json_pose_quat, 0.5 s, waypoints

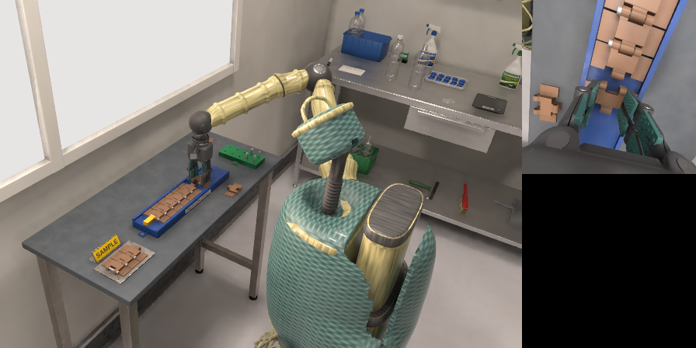R 623 -169 58, 0 0 -100, 100 2 0, 42. Base. Camera -268 1087 1100, 38 -75 -55, -86 -50 9
{"arm": {"position": [0.623, -0.169, 0.058], "rotation": [0.000, -0.699, -0.715, -0.002], "gripper": 0.042}, "base": [0.000, 0.000, 0.000]}

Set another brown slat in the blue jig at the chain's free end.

{"arm": {"position": [0.623, -0.161, 0.052], "gripper": 0.032}}
